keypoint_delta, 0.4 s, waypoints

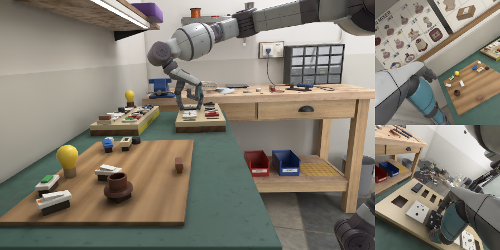R 5 198 1123, 1 100 0, 100 -1 -3, 34, tips 21 20 153, 22 93 155, 9 55 79. L 4 -151 419, 0 100 0, 100 0 -7, 119, tips 22 14 152, 30 -130 154, 6 -130 154. Base. Camera 261, -1 24 97, 100 4 0

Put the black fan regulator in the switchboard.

R495471500485501500515500499t500491500i499511500m500500508 L500500500 B500500500
